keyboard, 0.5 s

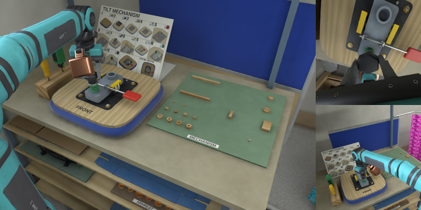R -265 562 889, 0 100 0, 100 0 5, 50. Base. Camera 739, -1 63 78, 100 1 0

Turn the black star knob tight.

> a1 f1 q11 z15
